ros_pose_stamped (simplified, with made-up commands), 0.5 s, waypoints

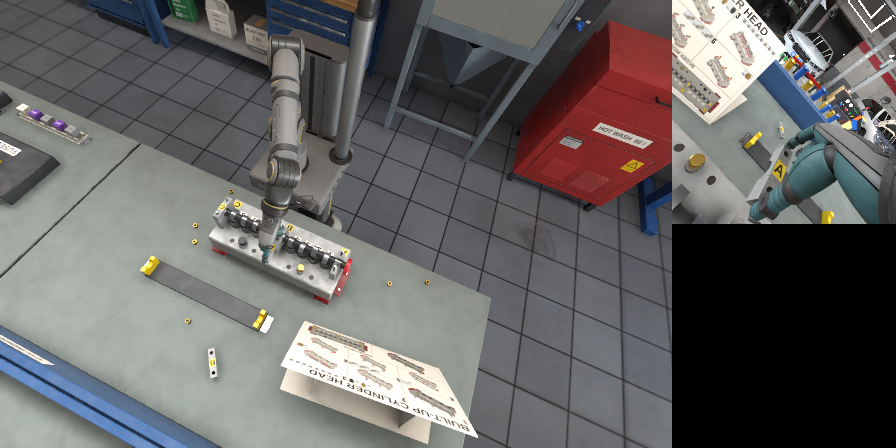R 442 161 217, 0 -1 -100, 100 2 0, 51, tips 13 -6 105, 13 79 106, 6 37 53. Base. Camera 719 383 990, -47 -11 -87, -41 91 10
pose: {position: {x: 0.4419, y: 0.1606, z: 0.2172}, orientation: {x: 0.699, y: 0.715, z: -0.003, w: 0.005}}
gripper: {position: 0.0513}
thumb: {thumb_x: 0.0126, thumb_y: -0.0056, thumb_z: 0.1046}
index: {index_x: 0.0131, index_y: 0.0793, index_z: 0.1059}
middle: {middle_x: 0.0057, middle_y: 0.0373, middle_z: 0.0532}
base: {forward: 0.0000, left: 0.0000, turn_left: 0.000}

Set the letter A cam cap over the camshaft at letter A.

pose: {position: {x: 0.3782, y: 0.3101, z: 0.2065}, orientation: {x: 0.705, y: 0.709, z: -0.001, w: -0.001}}
gripper: {position: 0.0358}
thumb: {thumb_x: 0.0127, thumb_y: 0.0045, thumb_z: 0.1065}
index: {index_x: 0.0126, index_y: 0.0695, index_z: 0.1068}
middle: {middle_x: 0.0058, middle_y: 0.0374, middle_z: 0.0532}
base: {forward: 0.0001, left: 0.0001, turn_left: 0.000}
